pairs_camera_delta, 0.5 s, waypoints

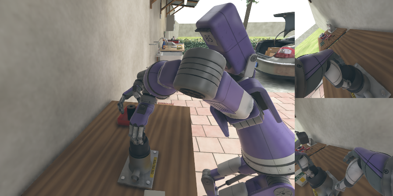R -78 57 767, 19 90 -39, -97 11 -21, 77, tips 15 1 124, 21 92 126, 4 93 125, -13 93 122. L -35 154 617, 1 91 42, 42 -38 82, 47, tips 15 -14 125, 21 -76 125, 4 -77 125, -13 -75 121. Base. Camera 1428, -1 -91 -42

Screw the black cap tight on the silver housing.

R: position x=+0 y=+0 z=+0 grip=+1 thumb thumb_x=+0 thumb_y=+0 thumb_z=+0 index index_x=+0 index_y=+0 index_z=+0 middle middle_x=+0 middle_y=+0 middle_z=+0 ring ring_x=+0 ring_y=+0 ring_z=+0 | L: position x=+0 y=+0 z=+0 rotation rx=+0.1 ry=+3.3 rz=+1.5 grip=-20 thumb thumb_x=+3 thumb_y=-36 thumb_z=-9 index index_x=-1 index_y=+20 index_z=-4 middle middle_x=+0 middle_y=+11 middle_z=-3 ring ring_x=+0 ring_y=+3 ring_z=+0 | base forward=+0 left=+0 turn_left=+0.0
